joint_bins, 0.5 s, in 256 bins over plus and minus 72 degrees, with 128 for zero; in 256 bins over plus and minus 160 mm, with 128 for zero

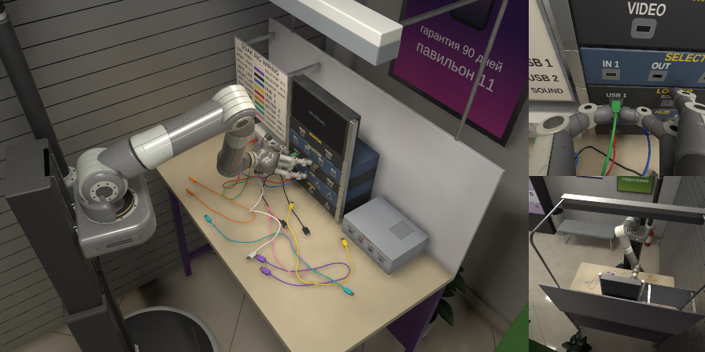R joints 1 68 28 112 32 -83 86, 712 247 162, 93 19 -32, 20 -98 0, 8, tips 0 -18 158, 30 95 176, 0 14 160, -30 95 176. Torso joints 953. Camera 146 -994 1338, 25 68 -69, 94 -35 0

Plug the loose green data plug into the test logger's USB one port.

129 126 129 134 130 123 130 36 128 118 130 128 134 125 128 142 132 128 134 125 128
